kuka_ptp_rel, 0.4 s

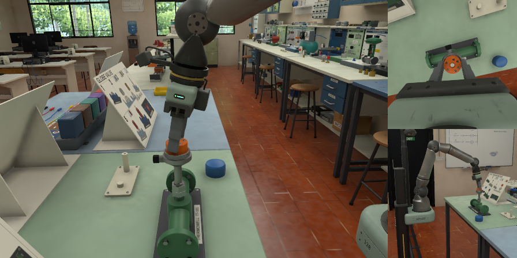R joints 38 14 33 105 -10 51 9, 531 -85 210, 20 -4 -98, -17 -99 0, 43. Torso joints 504. Camera 499 429 428, -1 -93 -36, -100 2 -2

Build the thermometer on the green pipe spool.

PTP_REL {A1 -0.29, A2 0.57, A3 -0.25, A4 0.70, A5 -0.49, A6 -1.14, A7 0.41}
GRIP(30.7)
